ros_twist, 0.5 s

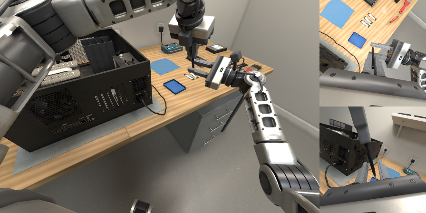R 601 10 165, 32 95 0, 82 -28 51, 28. L 566 21 228, 47 -17 -87, -32 -95 1, 8. Camera 118 20 410, 68 18 -71, 25 -97 0

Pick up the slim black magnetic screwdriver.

right_twist: {linear: {x: -0.007, y: -0.022, z: 0.000}, angular: {x: 0.00, y: 0.00, z: 0.00}}
right_gripper: {position: 0.050}
left_twist: {linear: {x: 0.013, y: 0.038, z: 0.001}, angular: {x: 0.00, y: 0.00, z: 0.00}}
left_gripper: {position: 0.000}
